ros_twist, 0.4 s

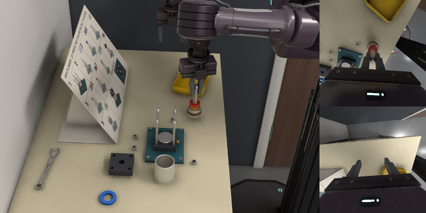R 435 -328 946, 0 0 -100, -100 0 0, 69. L 347 18 972, 0 0 -100, -97 -25 0, 15. Base. Camera 424 1305 1995, 2 -76 -65, -100 -4 2

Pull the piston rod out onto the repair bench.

right_twist: {linear: {x: -0.001, y: 0.001, z: 0.001}, angular: {x: 0.00, y: 0.00, z: 0.00}}
right_gripper: {position: 0.069}
left_twist: {linear: {x: 0.000, y: -0.002, z: -0.048}, angular: {x: 0.00, y: 0.00, z: 0.02}}
left_gripper: {position: 0.034}
cmd_vel: {linear: {x: 0.000, y: 0.000}, angular: {z: 0.000}}
